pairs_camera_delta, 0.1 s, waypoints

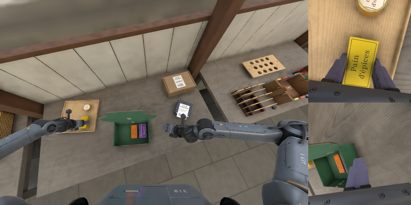R 72 164 688, -49 5 87, 84 30 46, 0. L -551 158 808, -2 11 99, 100 -6 2, 53. Base. Head 0 69. Camera 840, 0 -36 -93

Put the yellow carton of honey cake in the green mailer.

R: position x=-1 y=+0 z=-1 | L: position x=-1 y=-14 z=-33 rotation rx=+0.2 ry=+0.1 rz=+0.9 grip=-5 | base forward=+0 left=+0 turn_left=+0.0 | head pan=+0.1 tilt=-0.2
